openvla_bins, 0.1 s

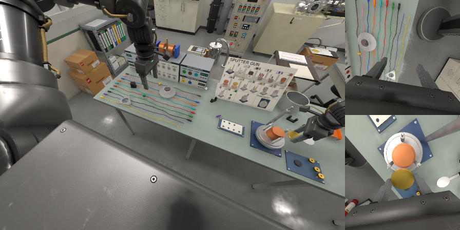R 618 103 575, -2 54 84, 69 -60 41, 59. L -104 -163 554, 0 56 83, -41 75 -52, 80. Base. Camera 1547, 0 -57 -82

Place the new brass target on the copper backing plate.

122 119 134 127 135 136 123 128 128 128 128 128 128 184 128 128 128
